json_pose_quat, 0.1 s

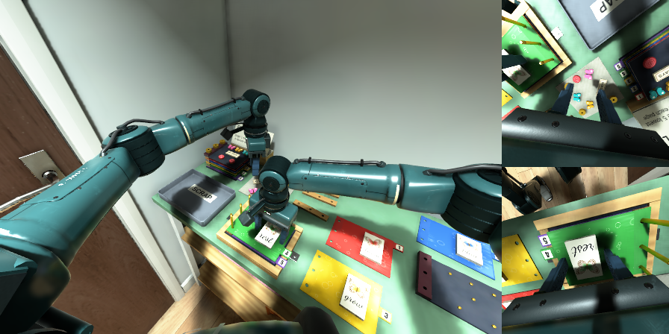R 420 60 847, 1 0 -100, 32 95 0, 68. L 587 153 929, -1 0 -100, 92 39 -1, 44. Base. Camera 112 25 1307, 76 22 -61, 28 -96 0
{"right": {"position": [0.420, 0.060, 0.847], "rotation": [0.004, 0.162, 0.987, 0.001], "gripper": 0.068}, "left": {"position": [0.587, 0.153, 0.929], "rotation": [0.006, -0.552, -0.834, 0.004], "gripper": 0.044}, "base": [0.000, 0.000, 0.000]}

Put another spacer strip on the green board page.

{"right": {"position": [0.419, 0.056, 0.856], "rotation": [0.005, 0.162, 0.987, 0.001]}, "left": {"position": [0.581, 0.100, 0.925], "rotation": [0.003, -0.626, -0.780, 0.006]}}
